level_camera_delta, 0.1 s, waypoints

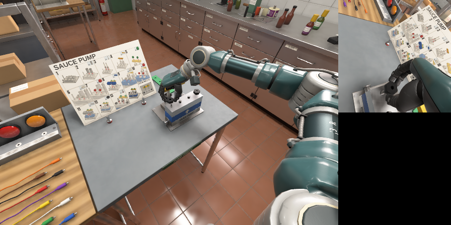R 5 460 480, -2 100 -1, -99 -2 17, 24, tips 15 27 124, 24 66 126, 7 66 125, -10 43 56, -22 42 51. Base. Head -23 49. Camera 1471, 0 75 66, 100 0 0

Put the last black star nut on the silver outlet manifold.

R504504496499502500485t501512497i499491497m499495498r500500500l501499500 B500500500 E499495
